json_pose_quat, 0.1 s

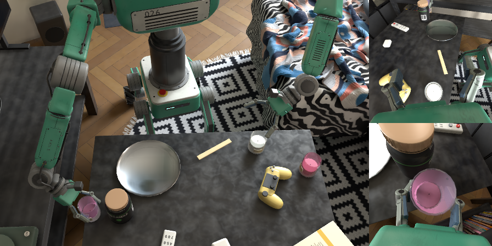R 648 -433 67, 43 55 -72, 78 -62 0, 61. L 534 196 208, 12 -82 -56, -96 -23 13, 116. Base. Camera 1226 -251 1316, -56 15 -82, 26 96 0
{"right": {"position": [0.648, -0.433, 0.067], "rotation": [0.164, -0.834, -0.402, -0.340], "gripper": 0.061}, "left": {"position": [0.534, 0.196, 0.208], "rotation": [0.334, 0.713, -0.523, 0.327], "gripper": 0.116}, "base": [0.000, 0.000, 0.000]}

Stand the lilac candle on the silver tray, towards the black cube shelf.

{"right": {"position": [0.648, -0.433, 0.119], "rotation": [0.165, -0.834, -0.403, -0.340], "gripper": 0.051}, "left": {"position": [0.533, 0.197, 0.208]}}
